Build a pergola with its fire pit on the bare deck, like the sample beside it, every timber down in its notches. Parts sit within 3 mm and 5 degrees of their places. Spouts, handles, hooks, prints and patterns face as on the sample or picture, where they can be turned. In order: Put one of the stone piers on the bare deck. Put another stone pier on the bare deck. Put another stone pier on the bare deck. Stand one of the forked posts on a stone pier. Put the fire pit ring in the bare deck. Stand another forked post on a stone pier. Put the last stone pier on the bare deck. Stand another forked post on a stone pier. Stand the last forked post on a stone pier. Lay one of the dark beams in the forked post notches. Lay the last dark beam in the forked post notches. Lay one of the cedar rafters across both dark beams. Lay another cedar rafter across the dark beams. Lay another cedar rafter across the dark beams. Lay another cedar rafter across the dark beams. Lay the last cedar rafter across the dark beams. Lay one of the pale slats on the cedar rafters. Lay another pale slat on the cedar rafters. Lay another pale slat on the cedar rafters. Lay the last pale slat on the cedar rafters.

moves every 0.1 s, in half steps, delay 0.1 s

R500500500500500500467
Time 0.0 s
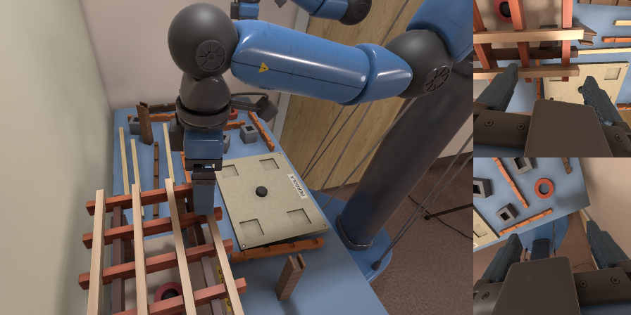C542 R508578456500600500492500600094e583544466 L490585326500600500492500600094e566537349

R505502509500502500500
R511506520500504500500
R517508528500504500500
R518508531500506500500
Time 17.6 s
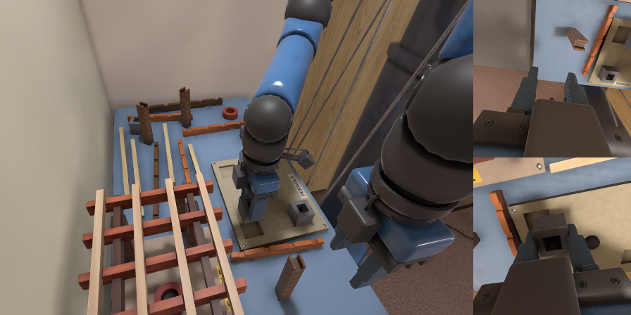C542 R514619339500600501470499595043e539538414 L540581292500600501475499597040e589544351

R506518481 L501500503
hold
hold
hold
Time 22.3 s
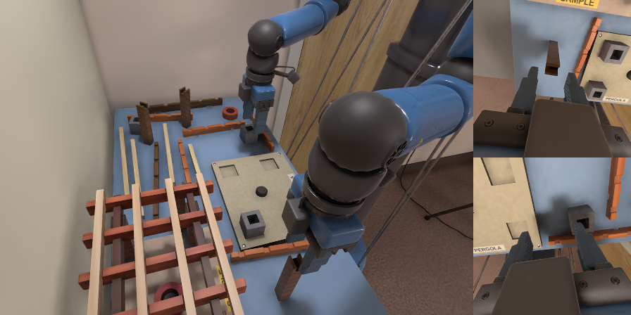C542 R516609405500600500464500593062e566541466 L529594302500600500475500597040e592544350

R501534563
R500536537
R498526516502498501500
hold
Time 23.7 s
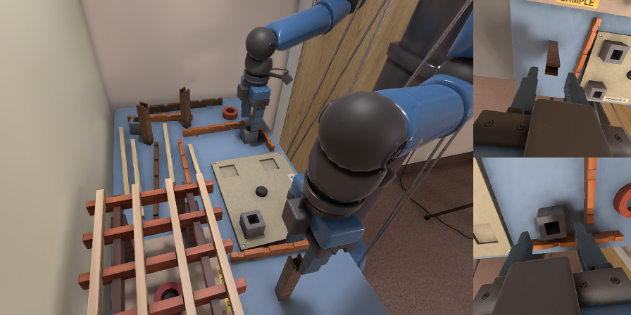C542 R516618419500600500462500593062e577538467 L529594302500600500475500597040e592544350

R500534500500504500500
R500540500
R498538499500500500471
R500528500
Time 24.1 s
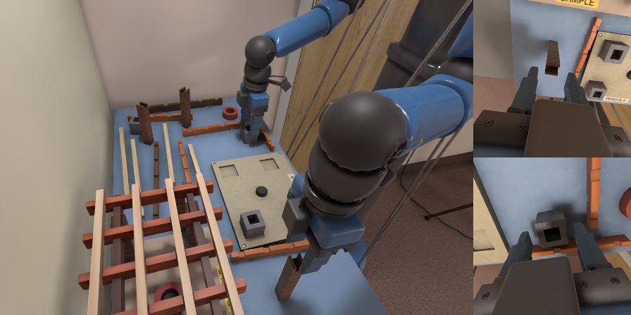C542 R516624419500600500464500593062e576539466 L529594302500600500475500597040e592544350

R500516500
hold
R500500500
hold
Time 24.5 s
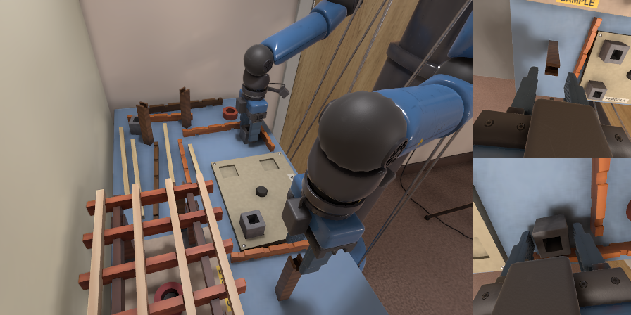C542 R516628419500600500464500593051e574539465 L529594302500600500475500597040e592544350

hold
hold
hold
R501478498
R505458493
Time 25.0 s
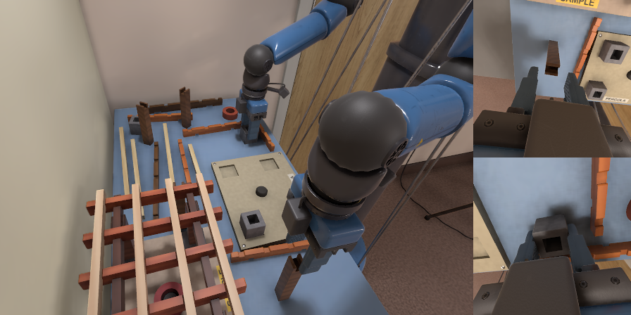C542 R516627419500600500464500593042e574539465 L529594302500600500475500597040e592544350

R515446467500502500500
R528446440500504500500
R536462415500506500500
R541482404498506499500
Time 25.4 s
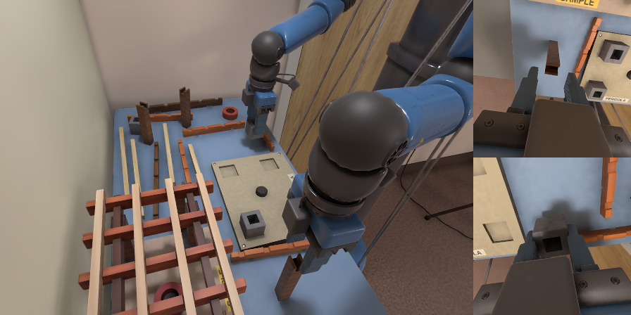C542 R520616410499600500466499594042e571539470 L529594302500600500475500597040e592544350

R542502402498506499500
R540518411
R527530438500502500500
R515536467
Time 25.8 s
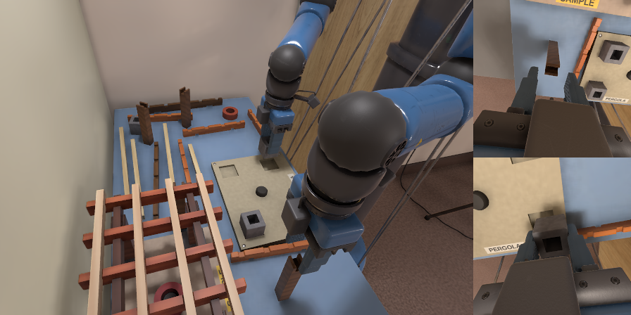C542 R528618390499600500469499595042e557542465 L529594302500600500475500597040e592544350

R506524490498502499500
hold
R499500502
hold
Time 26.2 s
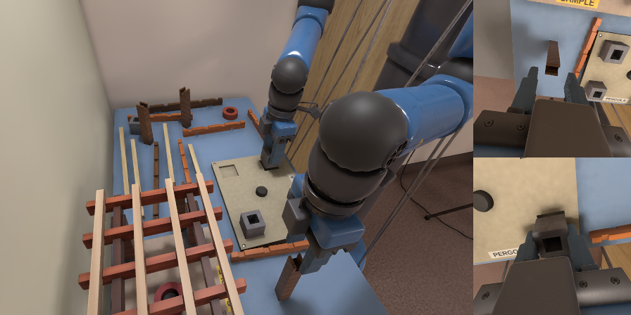C542 R530622388499600500470500595042e555543462 L529594302500600500475500597040e592544350

hold
R498504499
R498506499
R500508500
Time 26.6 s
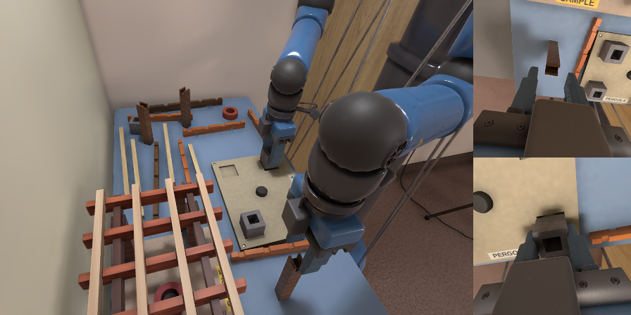C542 R529623388499600500470500595042e555543461 L529594302500600500475500597040e592544350

R500508500
R499508502
R499508502
R500508500
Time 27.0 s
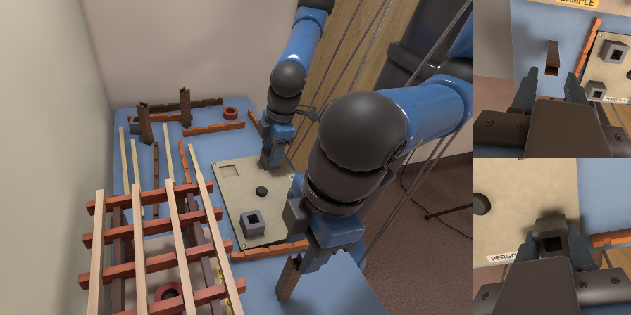C542 R529624388499600500470500595042e555543461 L529594302500600500475500597040e592544350

R500510500
hold
R500500500
hold
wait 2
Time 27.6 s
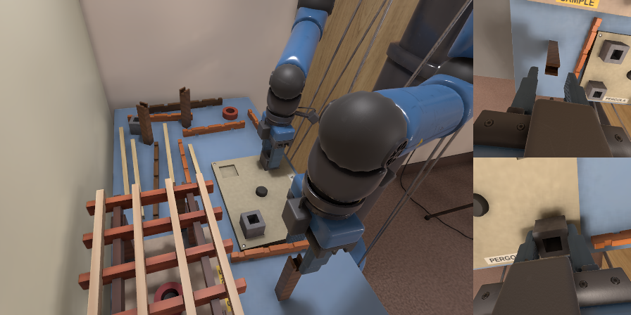C542 R529626388499600500470500595042e555543460 L529594302500600500475500597040e592544350

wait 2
L500518500
L500538500
L499546502
R500500500500500500513 L499544502500500500471
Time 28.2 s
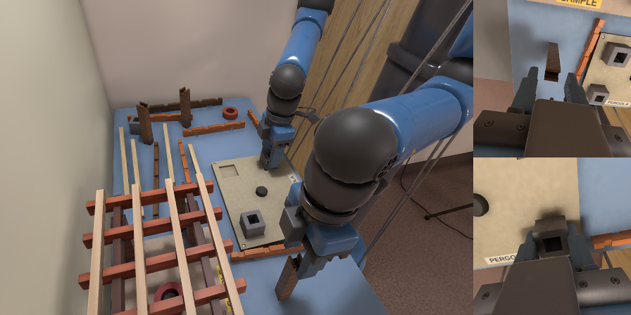C542 R529626388499600500470500595042e555543460 L529600302500600500475500597040e592544350

L500530500
L501516498
L500506500
hold
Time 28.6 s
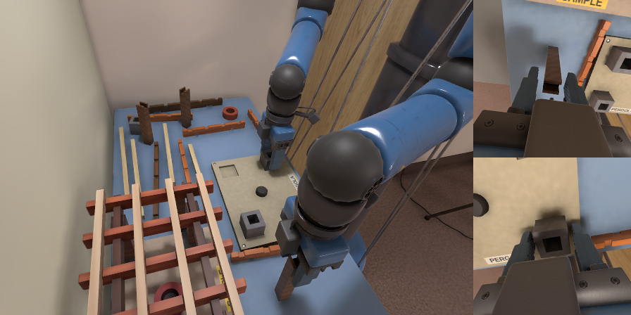C542 R529626388499600500470500595055e555543460 L529606302500600500475500597039e592544350

hold
L500500500
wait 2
R500478500 L502482501
R498454506 L501462503
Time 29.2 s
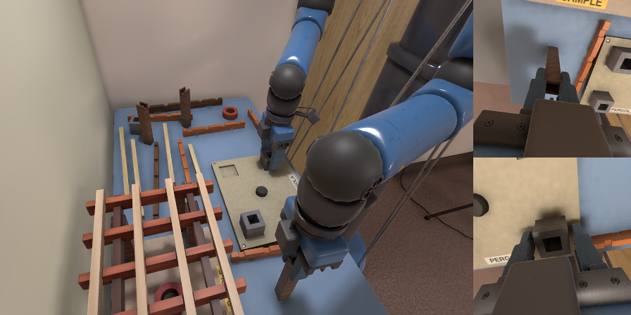C542 R529626388499600500470500595055e555543460 L529606302500600500475500597021e592544350

R487442527501498498500 L506440513
R474440554501494496517 L510426528500498500500
R464454578502492494500 L517428550
R456472592503492493500 L524442570500498500500
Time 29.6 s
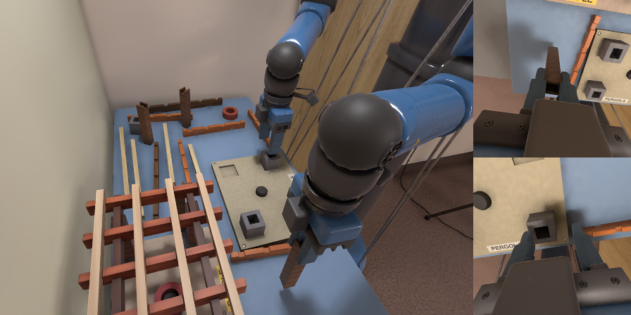C542 R526614394501600500468500595055e559542466 L530594305500600500474500597021e595543352

R452486597506490491500 L529460583500496500500
R451494599506488491500 L531476590503496499500
R451500599506486491500 L532488591503498499500
R451502599506486491500 L532498591503498499500
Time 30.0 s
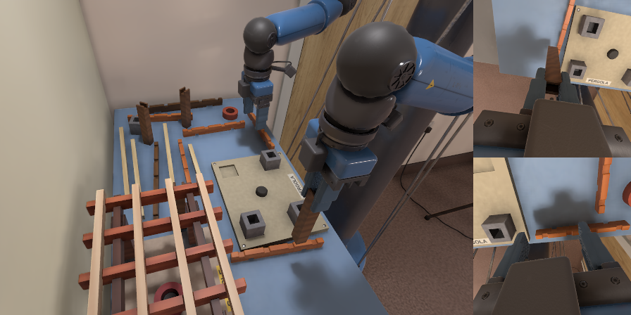C542 R516610415507600502461501592072e572540465 L536584323500600499472501596021e608540354

R451508599507488492500 L529512587502498501500
R451516599507490492500 L527522578502498501500
R451526595507490494500 L518526552
R457536586507492494500 L507526525
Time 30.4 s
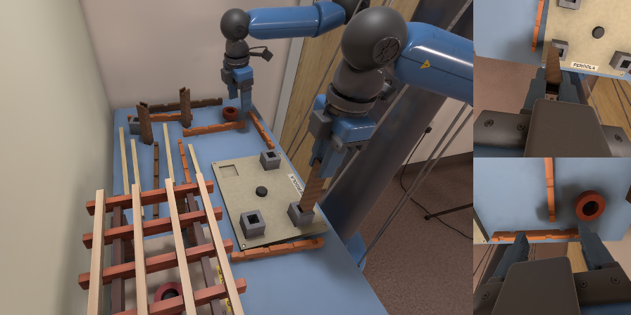C542 R507611434513599506454501589072e575541452 L542585339500600500471501596021e622535344

R470544559506494496500 L503522510
R483544532503496497500 L499516504500498500500
R494526515
hold
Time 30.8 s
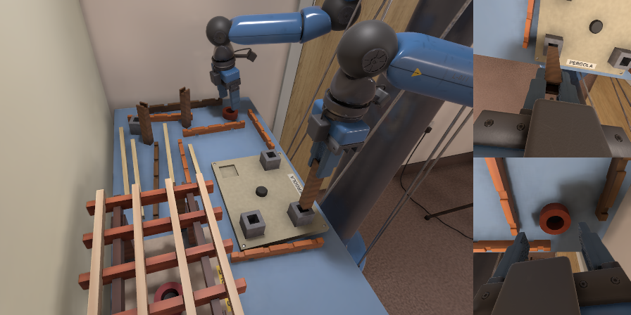C542 R500620449517598510449501586072e567543446 L544591344501600500470500595021e624535341

R500500500
hold
L500500500
hold
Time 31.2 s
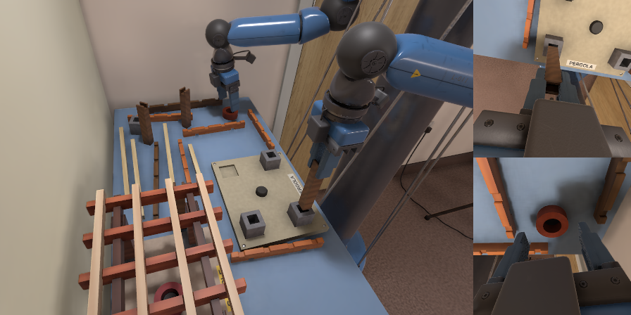C542 R500621450517598510449500586072e567543446 L544591344500600500469500595021e623535341

hold
L498500499
hold
hold
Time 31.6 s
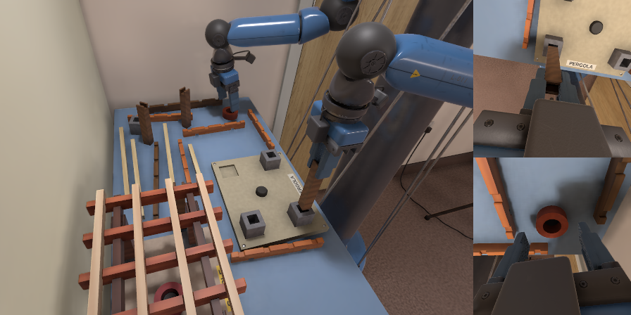C542 R499621450517598510449500586072e567543446 L544591344500600500469500595021e623535341

hold
L499502502
L499504502
L500508500
L500510500
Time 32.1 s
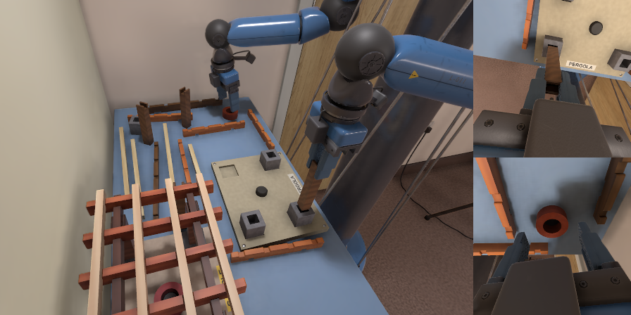C542 R499621450517598510449500586072e567543446 L544591345500600500470500595021e623535341

L500510500
L500510500
L500512500
L500512500
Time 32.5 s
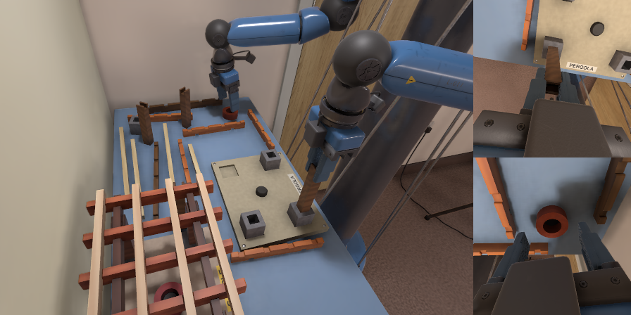C542 R499621450517598510449500586072e567543446 L543594344500600500470500595021e623535341

L500510500
L500510500
L500510500
L502510501
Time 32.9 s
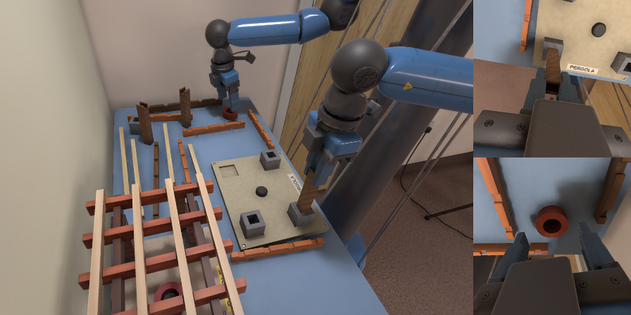C542 R499621450517598510449500586072e567543446 L543596344500600500469500595021e623535341

L500510500
L500512500
L500512500
L500510500
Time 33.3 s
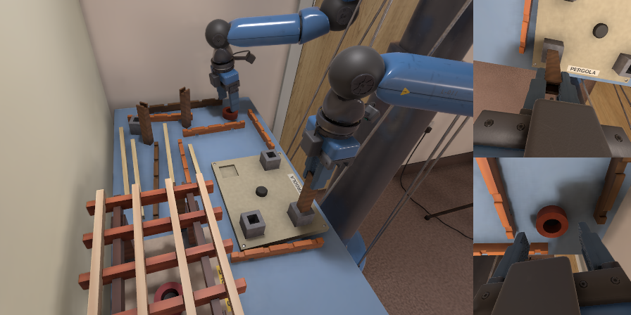C542 R499621450517598510449500586072e567543446 L543599344500600500469500595021e623535341

L500506500
hold
L500502500
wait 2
R504518501500498500500
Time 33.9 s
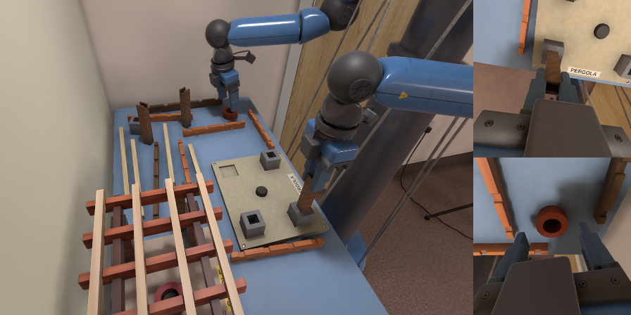C542 R499621450517598510449500586072e567543446 L544601344500600500469500595021e623535341

R506538502
R507544503
R507542505500500500471 L500502500500500500513
R505530504
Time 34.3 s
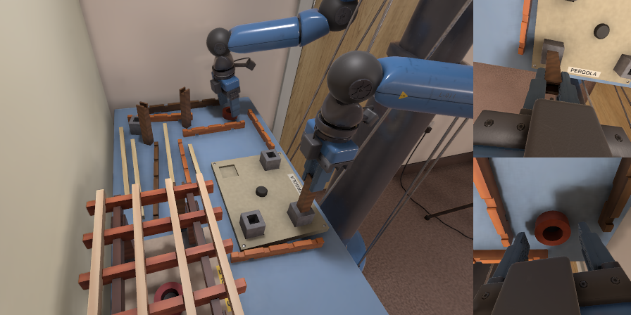C542 R500627450517598510448500586072e566543446 L544601344500600500469500595021e623535341

R504516501
R502506501
R500502500
hold
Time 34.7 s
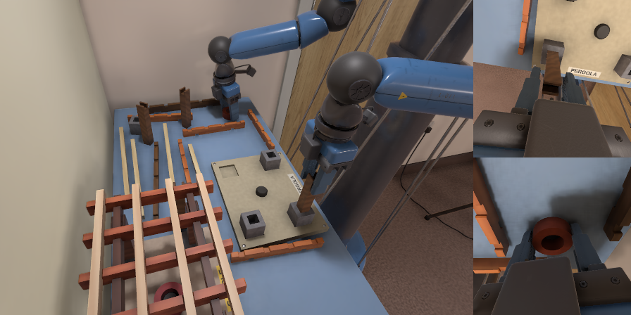C542 R501632451517598510448500586052e565543445 L543601344500600500470500595034e623535341

hold
hold
hold
hold
hold
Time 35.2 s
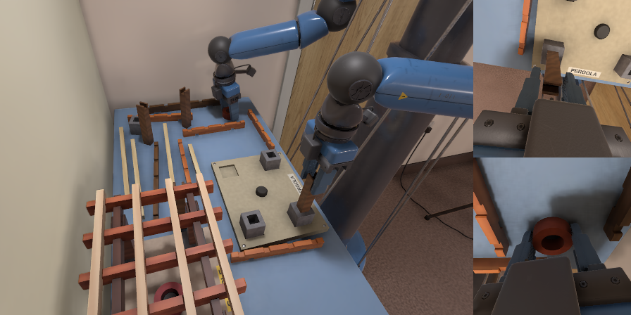C542 R501632451517598510448500586052e565543445 L544601344500600500470500595034e623535341

hold
R501480498 L500480500
R504456491 L497460501500502500500
R508440469500502500500 L483442500500506500500
R515436441500504500500 L465432497500510500506
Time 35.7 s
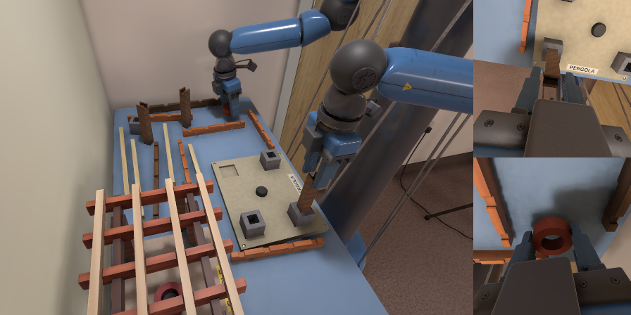C542 R502626449517598510448500586052e567543446 L543595345500600500471500596034e623535341

R520446419500506500500 L439442495500514500500
R523462406500506500500 L416458494500518500500
R524474398498508499500 L403472495500520500500
R526482394496510499500 L401482494501524498500
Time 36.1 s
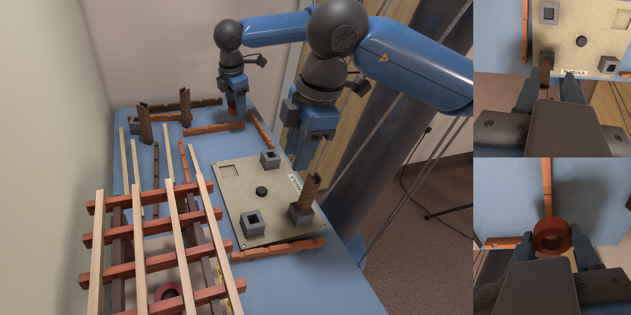C542 R506615431516598511452498588052e570542452 L528583344500600500482500598036e609541342

R526488394498510499500 L402488493500528500500
R526492394498510499500 L402490493500530500500
R528496393499510497500 L401492494500528500500
R528498393499510497500 L401494494499528502500
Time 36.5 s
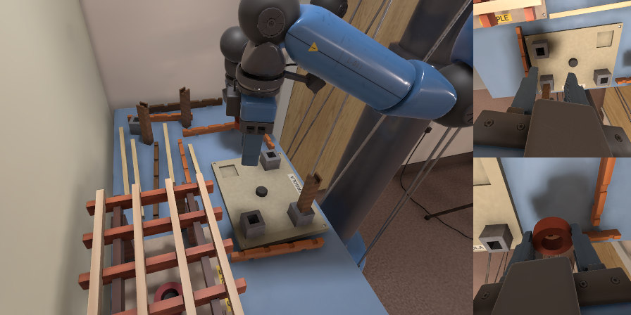C542 R512613408517598509459499591052e562543456 L506581342501600500503500600040e585545343

R526500392498510499500 L402496493499526502500
R526502392498510499500 L402498493499524502500
R526508392498508499500 L403500493500520500500
R526512394498508499500 L412502494500516500500
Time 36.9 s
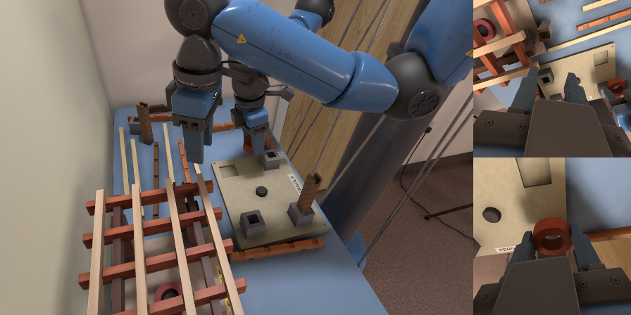C542 R517613385518598508465499594052e551545448 L484580341500600500523500597040e564543342

R524522398498506499500 L431502496499512502500
R522532408498506499500 L454504496499508502500
R517540438 L477502499
R508540469 L494500500
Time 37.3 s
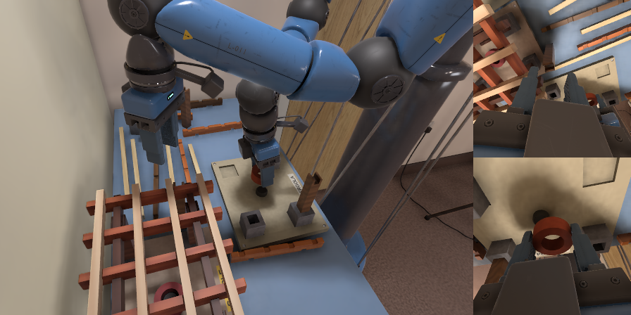C542 R522619364519598507469499595052e544544433 L470581340501600500531500595040e549539342

R503524488498502499500
hold
R500500500
hold
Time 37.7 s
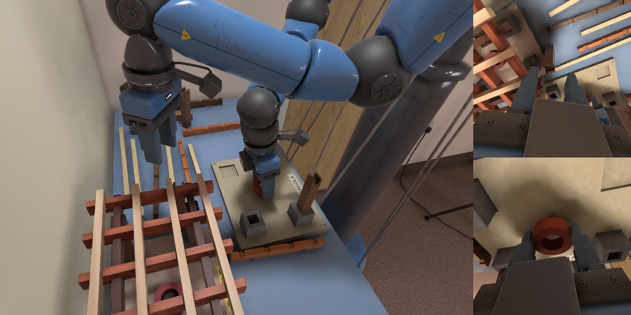C542 R523624362519598506470500595052e542543428 L470581340500600500530500595040e548538342

hold
hold
hold
L503498499
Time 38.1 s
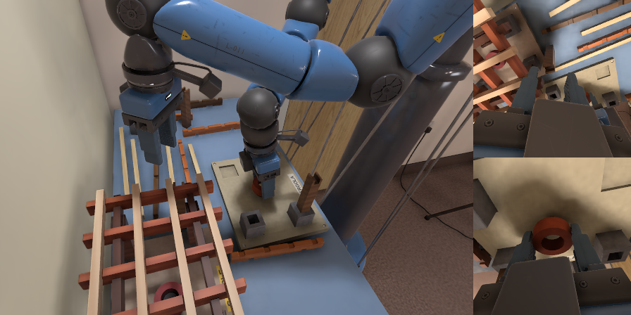C542 R523624362519598506470500595052e542543428 L470581340500600500530500595040e548538342

hold
hold
hold
R500502500
R499506502
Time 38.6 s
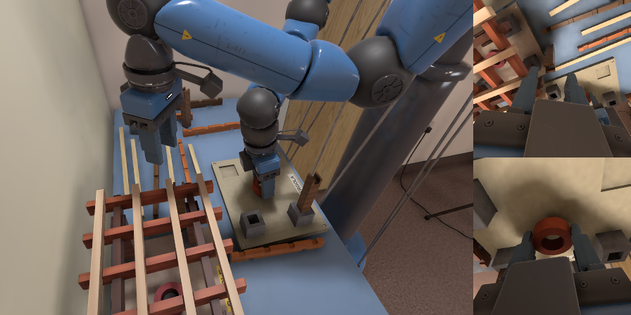C542 R523624362519598506470500595052e542543428 L470581340500600500530500595040e549538342

R497508501
R497508501
R500508500
R502508501
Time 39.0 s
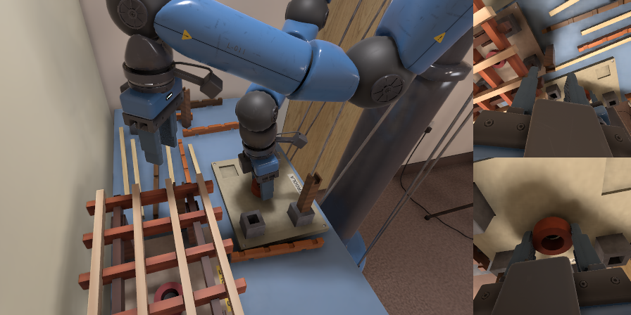C542 R523626362519598506470500595052e542543428 L470581340500600500530500595040e548538342

R500508500
R500508500
R500506500
R500508500
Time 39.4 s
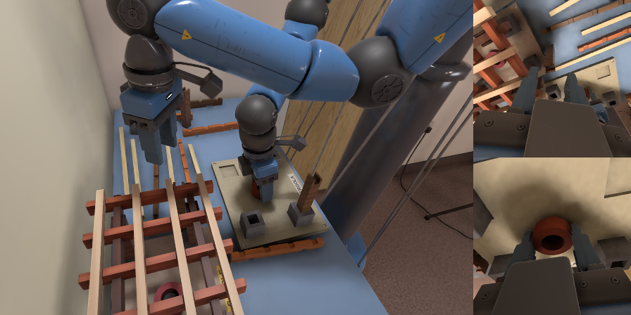C542 R523628362519598506470500595052e542543427 L470581340500600500530500595040e548538342

R500506500
hold
hold
R502502501500500500514
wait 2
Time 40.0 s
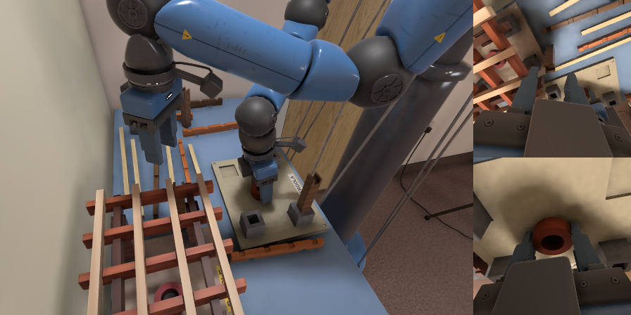C542 R523629362519598506470500595052e541542427 L470581340500600500530500595040e548538342

hold
hold
R500500500
R500488500
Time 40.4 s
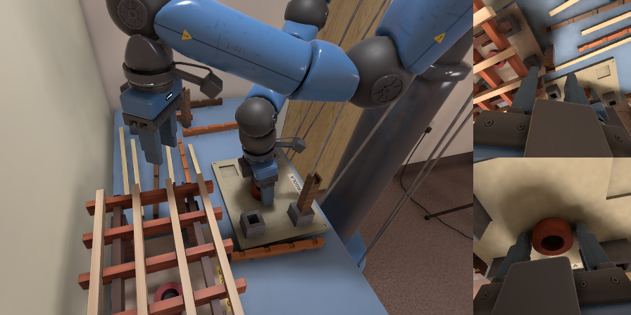C542 R523629362519598506470500595066e541543427 L470581340500600500530500595040e548538342

R500466500
R499442504499500502488
R494418509499500504500
R491406518500500504500
